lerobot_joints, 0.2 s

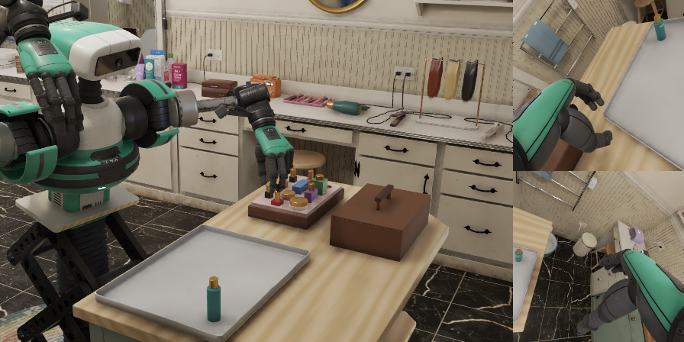R joints 134 62 -70 90 -98 111 -145, 465 -354 429, 0 0 -100, 98 -21 0, 96, tips 15 -12 123, 21 106 124, 4 106 125, -13 107 122, -28 104 102. L joints 105 62 -79 115 79 -70 32, 524 165 179, 3 -1 -100, -91 40 -3, 44, tips 15 -17 124, 24 -76 125, 6 -76 125, -10 -40 66, -22 -39 59. Torso joints 210. Base. Camera 1370 -953 691, -59 74 -32, 78 63 1
{"right_j1.pos": 133.8, "right_j2.pos": 61.8, "right_j3.pos": -70.3, "right_j4.pos": 89.6, "right_j5.pos": -98.1, "right_j6.pos": 111.1, "right_j7.pos": -145.1, "right_grip.pos": 100, "right_thumb_x.pos": 15.0, "right_thumb_y.pos": -12.0, "right_thumb_z.pos": 123.1, "right_index_x.pos": 21.1, "right_index_y.pos": 105.6, "right_index_z.pos": 124.2, "right_middle_x.pos": 4.0, "right_middle_y.pos": 106.3, "right_middle_z.pos": 125.3, "right_ring_x.pos": -12.5, "right_ring_y.pos": 106.7, "right_ring_z.pos": 121.6, "right_little_x.pos": -28.1, "right_little_y.pos": 104.4, "right_little_z.pos": 102.2, "left_j1.pos": 105.2, "left_j2.pos": 61.5, "left_j3.pos": -79.3, "left_j4.pos": 114.6, "left_j5.pos": 79.3, "left_j6.pos": -69.7, "left_j7.pos": 31.9, "left_grip.pos": 46, "left_thumb_x.pos": 15.0, "left_thumb_y.pos": -17.5, "left_thumb_z.pos": 124.1, "left_index_x.pos": 23.8, "left_index_y.pos": -76.3, "left_index_z.pos": 125.5, "left_middle_x.pos": 6.3, "left_middle_y.pos": -76.4, "left_middle_z.pos": 125.4, "left_ring_x.pos": -9.5, "left_ring_y.pos": -40.3, "left_ring_z.pos": 65.6, "left_little_x.pos": -21.5, "left_little_y.pos": -39.3, "left_little_z.pos": 59.2, "t1.pos": 209.9, "forward.pos": 0.0, "left.pos": 0.0, "turn_left.pos": 0.0}

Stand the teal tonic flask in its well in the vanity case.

{"right_j1.pos": 133.8, "right_j2.pos": 61.8, "right_j3.pos": -70.3, "right_j4.pos": 89.7, "right_j5.pos": -98.0, "right_j6.pos": 111.1, "right_j7.pos": -145.1, "right_grip.pos": 100, "right_thumb_x.pos": 14.9, "right_thumb_y.pos": -12.0, "right_thumb_z.pos": 123.1, "right_index_x.pos": 21.1, "right_index_y.pos": 105.6, "right_index_z.pos": 124.3, "right_middle_x.pos": 3.9, "right_middle_y.pos": 106.3, "right_middle_z.pos": 125.3, "right_ring_x.pos": -12.6, "right_ring_y.pos": 106.7, "right_ring_z.pos": 121.6, "right_little_x.pos": -28.2, "right_little_y.pos": 104.3, "right_little_z.pos": 102.2, "left_j1.pos": 106.3, "left_j2.pos": 51.0, "left_j3.pos": -81.1, "left_j4.pos": 109.9, "left_j5.pos": 75.3, "left_j6.pos": -70.9, "left_j7.pos": 38.7, "left_grip.pos": 46, "left_thumb_x.pos": 15.1, "left_thumb_y.pos": -17.1, "left_thumb_z.pos": 124.8, "left_index_x.pos": 23.8, "left_index_y.pos": -76.1, "left_index_z.pos": 126.1, "left_middle_x.pos": 6.3, "left_middle_y.pos": -76.4, "left_middle_z.pos": 125.4, "left_ring_x.pos": -9.6, "left_ring_y.pos": -40.2, "left_ring_z.pos": 65.2, "left_little_x.pos": -21.4, "left_little_y.pos": -39.3, "left_little_z.pos": 59.3, "t1.pos": 210.1, "forward.pos": 0.0, "left.pos": 0.0, "turn_left.pos": 0.0}
